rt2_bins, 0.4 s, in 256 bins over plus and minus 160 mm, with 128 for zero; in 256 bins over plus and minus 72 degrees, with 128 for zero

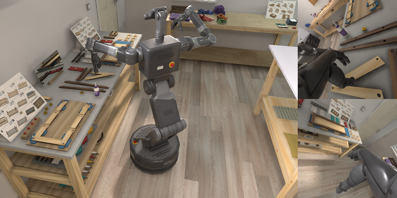R 330 -397 362, 0 0 -100, 95 30 0, 96, tips 15 -12 123, 21 106 124, 4 106 125, -13 107 122, -28 104 102. L 450 378 88, 3 -4 -100, 98 -18 4, 46, tips 15 -16 124, 24 -77 125, 6 -77 125, -10 -40 66, -21 -39 60. Base. Camera -1295 810 1119, 68 -39 -62, -48 -87 1

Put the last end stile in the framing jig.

0 128 128 128 128 128 128 0 128 128 128 128 128 128 128 128 128 128 128 128 128 128 128 127 125 94 128 128 125 131 128 128 128 128 128 128 128 128 128 128 128 128 128 128 128 128 128 128
